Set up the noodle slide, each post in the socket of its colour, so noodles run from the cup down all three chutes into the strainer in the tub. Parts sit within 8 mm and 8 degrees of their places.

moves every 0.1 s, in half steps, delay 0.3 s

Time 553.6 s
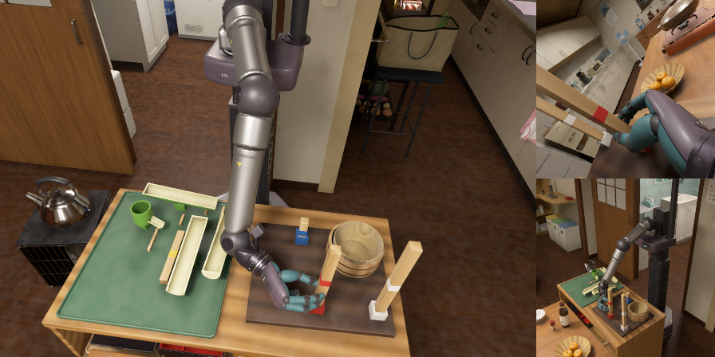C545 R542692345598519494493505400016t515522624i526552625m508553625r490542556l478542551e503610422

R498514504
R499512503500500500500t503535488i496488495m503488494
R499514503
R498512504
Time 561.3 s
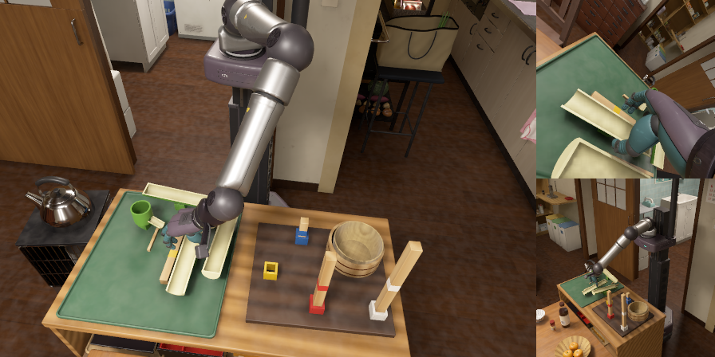C545 R461695379502599514401500516060t515509624i524584625m506584625r490541566l479539559e520583426

hold
hold
hold
hold
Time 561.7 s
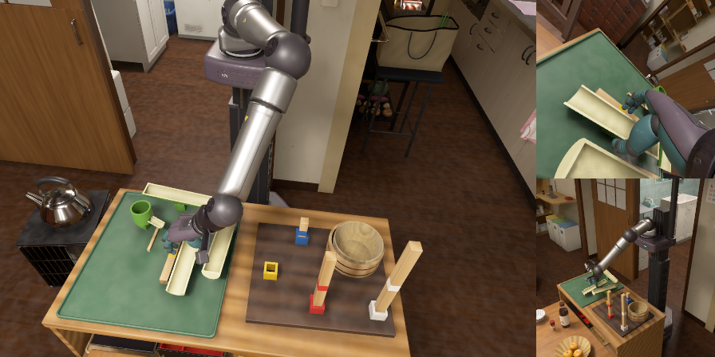C545 R460701379502599513401500515060t515509624i524584625m506584625r490541566l479539559e519587425

Rt500506500i500495500m500495500
hold
Rt500506500i500495500m500495500
Rt500504500i500495500m500495500
Rt500504500i500495500m500495500
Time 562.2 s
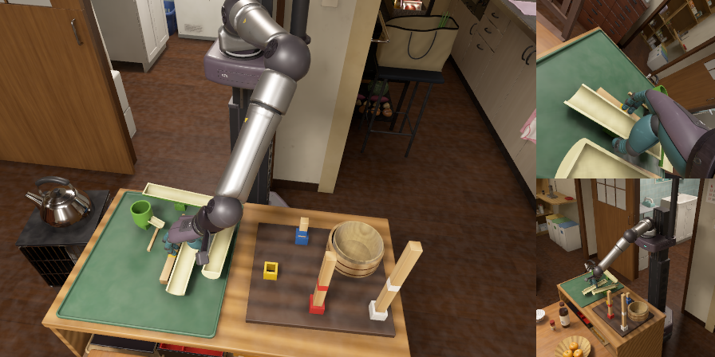C545 R460702379502599513401500515055t515512624i524582625m506582625r490541566l479539559e519587425

Ri500495500m500495500
Rt500504500i500495500m500495500
Rt500500501i500499500m500499500
Rt501512499i499495499m500496499r500500499l500500499
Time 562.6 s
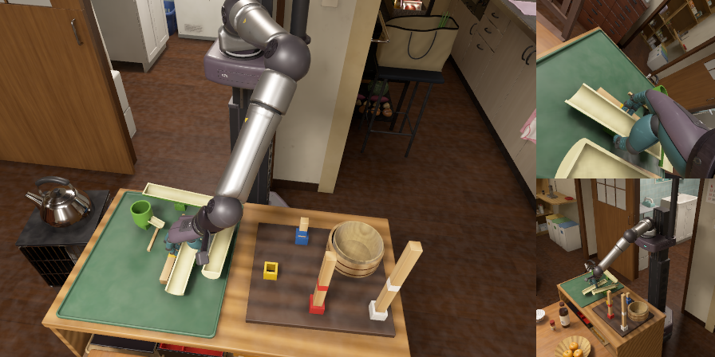C545 R460702379502599513401500515044t515517624i524576625m506576625r490541566l479539559e519587425

Rt502525495i499490498m500491497r500500497l500500497
Rt503532490i498485496m500486495
Rt502529491r500500497
R498488501t502530491i498482496m499483495r500500497l501501498
R501468502l501501498
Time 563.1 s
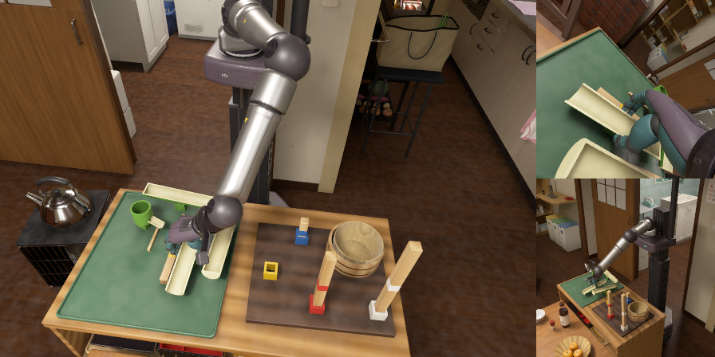C545 R460702379502599513401500515040t515519625i524574625m506574625r490540565l479539558e519587425

R508442505500494500500r500500497l501501498
R523418509498486501500t503531491l500500498
R541408516498472504500r500501497l500500498
R564410523494456506500
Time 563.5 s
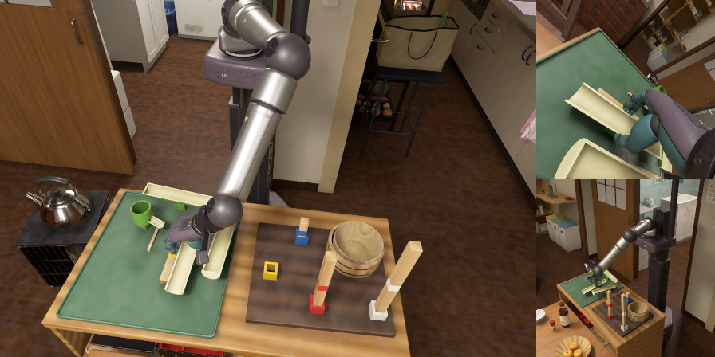C545 R460700379502599513401500515038t515520624i523573625m506573625r490540561l479540555e519586425

R578418529493444507500t502531491r499501498l500501498
R587428532491436508500
R591434534490432506500
R594440535490430506500r500501499l500501499
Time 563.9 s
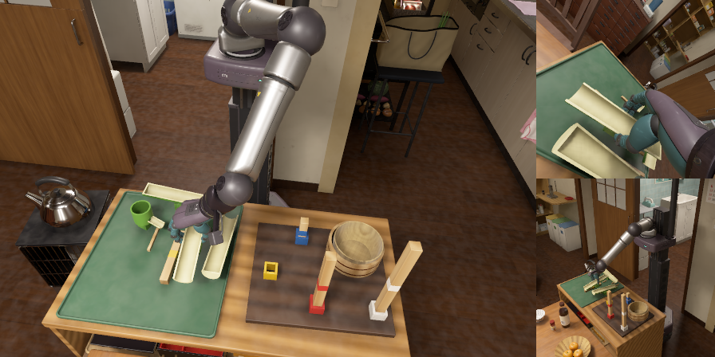C545 R466686380499599512400499502038t515520624i523573625m506573625r491541558l479540553e527573431

R596446536489430505500
R597452537488430503500
R599458536488430503500
R601464535488430500500
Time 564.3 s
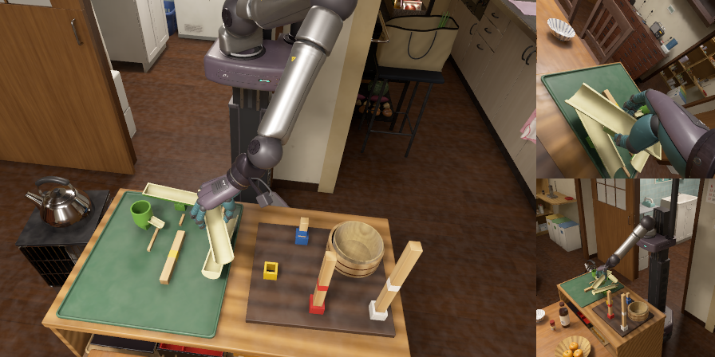C545 R481675385492600504407494465038t515520624i523573625m506573625r490542557l478541551e543561446

R604470536488430500500
R604476536489430498500
R604484536489430498500
R604490536490432495500e553536590
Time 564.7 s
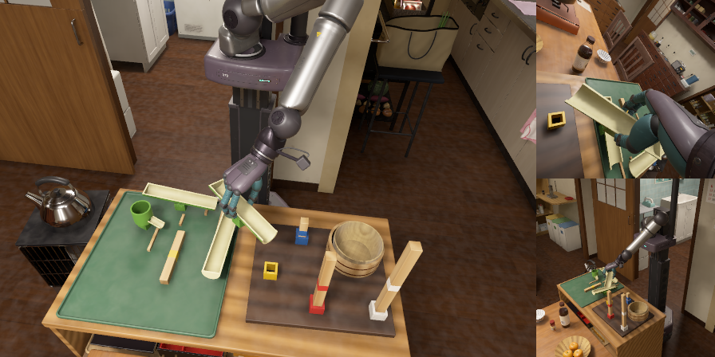C545 R498668390490599494429488431038t515520624i523573625m506573625r490542556l478542551e556556465

R603496534490438495500e546542582
R599504532492446495500e536540572
R589514528495458496500e528536558
R573524522498472497500e524538544
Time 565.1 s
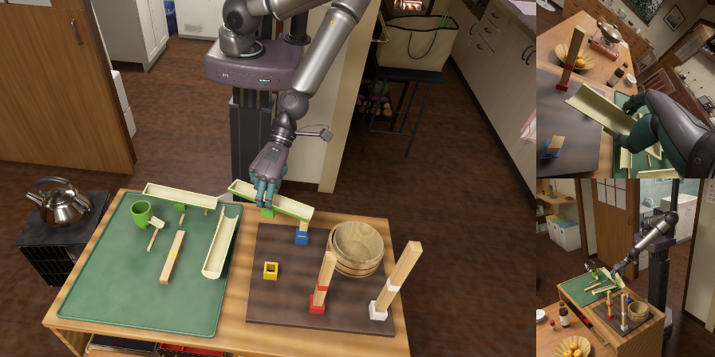C545 R516665395495599484461484409038t515520624i523573625m506573625r490542556l478542551e566559481

R551534517499482498500
R530542509
R513538506
hold
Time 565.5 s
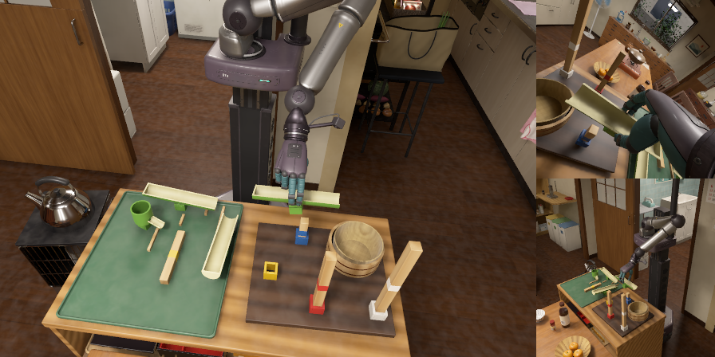C545 R531667400502598481486481403038t515520624i523573625m506573625r490542556l478542551e571565491

hold
hold
hold
R497500502
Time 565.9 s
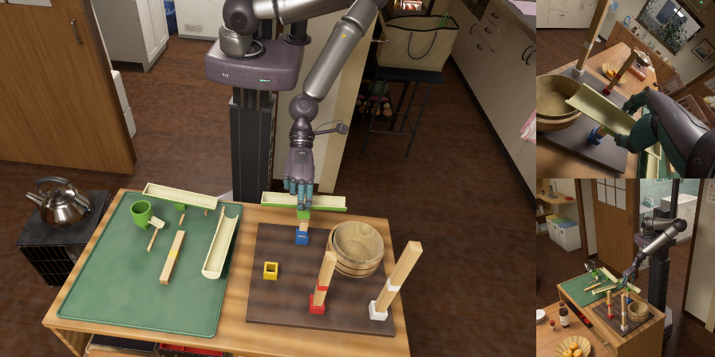C545 R536673401503598481490481402038t515520624i523573625m506573625r490542556l478542551e574572493

R497504499
R497508499
R499510498498498501500
R499512498
R502512499
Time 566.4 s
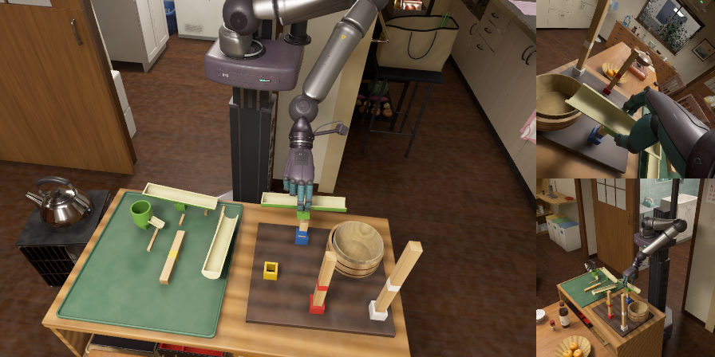C545 R536673401503598481490481402038t515520624i523573625m506573625r490542556l478542551e574573493

R502510499
R502504496
R503500493
R506498491501500502500
